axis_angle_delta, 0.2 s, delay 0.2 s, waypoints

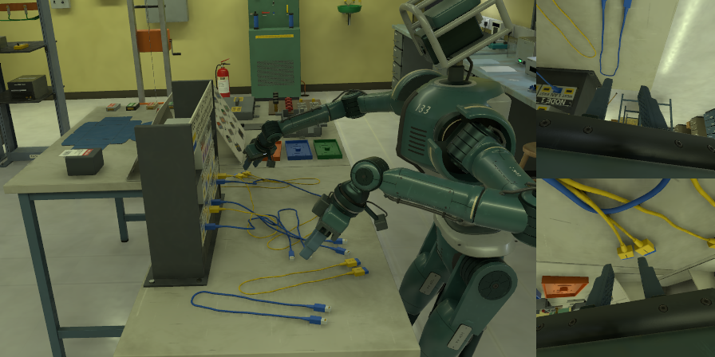R 579 -550 909, 40 -51 -76, 78 62 -1, 35. L 421 370 1060, 56 -14 -82, 26 97 1, 37. Base. Camera 481 1386 1615, 2 -93 -37, -100 0 -3

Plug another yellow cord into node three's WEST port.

right position: 0.0 0.0 -0.6; rotation: 0.54 0.69 0.47 0.6; gripper: 1.5
left position: 0.1 0.0 0.0
base: 0.0 0.0 0.0
